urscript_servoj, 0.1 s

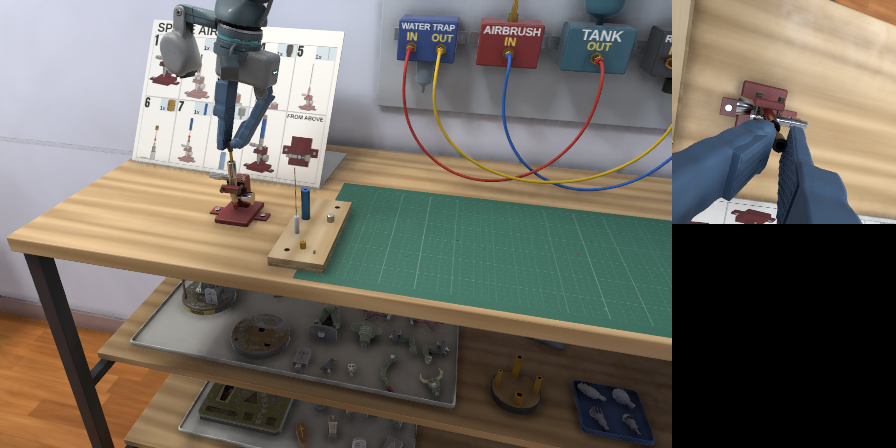R joints -1 62 81 13 44 -23, 640 47 137, -12 16 -98, -23 96 18, 9. Torso joints 336. Camera 72 -469 417, 76 42 -50, 49 -87 1
servoj([-0.0131, 1.0818, 1.4120, 0.2275, 0.7733, -0.4020])
rq_move(229)
set_torso([0.336])

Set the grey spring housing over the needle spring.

servoj([-0.0154, 1.0851, 1.4053, 0.2177, 0.7797, -0.3912])
rq_move(234)
